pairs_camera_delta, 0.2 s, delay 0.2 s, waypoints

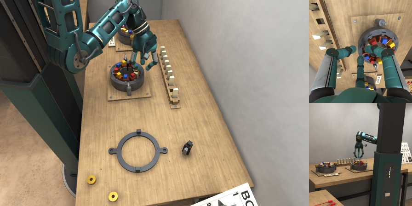R -48 -158 819, -9 61 79, -91 -37 19, 26, tips 0 -21 152, 18 11 152, -18 11 152. Base. Camera 665, 5 -62 -78

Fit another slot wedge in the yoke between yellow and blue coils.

position x=+52 y=-6 z=+5 rotation rx=+0.7 ry=-7.2 rz=-10.9 grip=-1 thumb thumb_x=+0 thumb_y=+2 thumb_z=-1 index index_x=-1 index_y=+0 index_z=+0 middle middle_x=+0 middle_y=+0 middle_z=+0 | base forward=+0 left=+0 turn_left=+0.1
